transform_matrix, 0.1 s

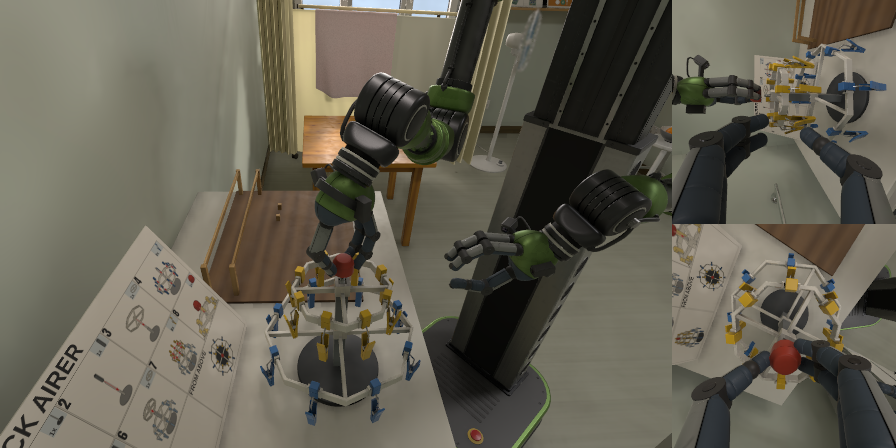R 575 -58 278, 0 1 -100, -100 5 0, 24, tips 0 -21 145, 12 19 147, -12 21 146. L 420 54 252, 78 -56 -27, -22 16 -96, 34, tips 0 26 145, 12 -25 147, -12 -25 147. Base. Camera 869 262 662, -53 -61 -58, -77 64 3
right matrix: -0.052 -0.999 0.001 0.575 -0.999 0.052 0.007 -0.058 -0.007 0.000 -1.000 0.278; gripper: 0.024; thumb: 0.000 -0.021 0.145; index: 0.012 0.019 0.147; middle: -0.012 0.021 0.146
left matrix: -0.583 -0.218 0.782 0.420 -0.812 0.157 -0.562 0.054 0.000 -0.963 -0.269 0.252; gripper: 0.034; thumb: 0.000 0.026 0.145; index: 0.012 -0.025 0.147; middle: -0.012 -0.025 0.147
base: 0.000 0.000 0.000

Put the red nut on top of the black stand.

right matrix: -0.052 -0.999 -0.012 0.575 -0.999 0.052 -0.009 -0.058 0.010 0.012 -1.000 0.276; gripper: 0.009; thumb: 0.000 -0.010 0.142; index: 0.012 0.010 0.144; middle: -0.012 0.009 0.142
left matrix: -0.583 -0.219 0.783 0.420 -0.813 0.158 -0.561 0.054 -0.001 -0.963 -0.269 0.252; gripper: 0.035; middle: -0.012 -0.025 0.146
